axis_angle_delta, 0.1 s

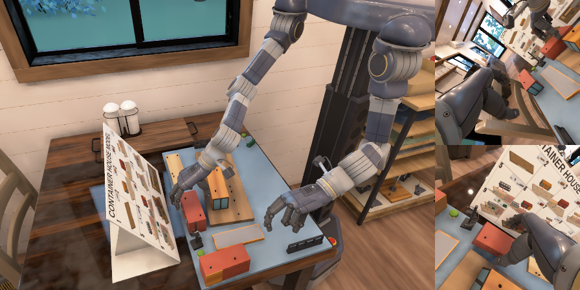R 645 32 98, 0 0 -100, 97 -25 0, 85, tips 15 -3 124, 24 96 125, 6 97 125, -10 40 66, -22 39 60. L 522 297 176, 43 9 -90, -84 39 -37, 68, tips 16 -5 125, 24 -88 126, 6 -88 126, -10 -40 66, -22 -39 59. Base. Camera 919 585 787, -44 -66 -61, -84 55 1

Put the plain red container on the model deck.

right position: 0.1 -0.2 -1.3; gripper: 6.2; thumb: 0.0 1.1 0.0; index: 0.0 -1.2 0.0; middle: 0.0 -1.1 0.0; ring: 0.0 0.0 0.0; little: 0.0 0.0 0.0
left position: 0.0 0.0 0.0; thumb: 0.0 0.1 0.0; index: 0.0 0.0 0.0; middle: 0.0 -0.1 0.0; ring: 0.0 0.0 0.0; little: 0.0 0.0 0.0
base: 0.0 0.0 0.0
